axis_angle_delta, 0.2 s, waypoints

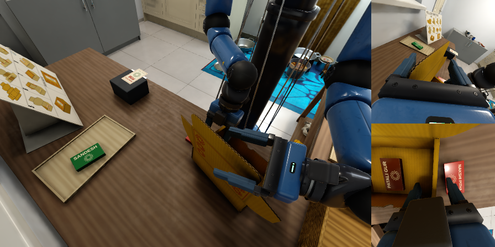R 398 12 817, 29 -3 -96, -4 -100 1, 64. L 544 96 1003, 16 -97 -20, -95 -21 24, 80. Base. Camera 736 127 1308, -51 -36 -78, -60 80 2

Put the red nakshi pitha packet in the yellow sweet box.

right position: 0.0 0.1 1.6; rotation: 0.37 0.93 0.00 1.6
left position: 0.0 0.1 0.0
base: 0.0 0.0 0.0
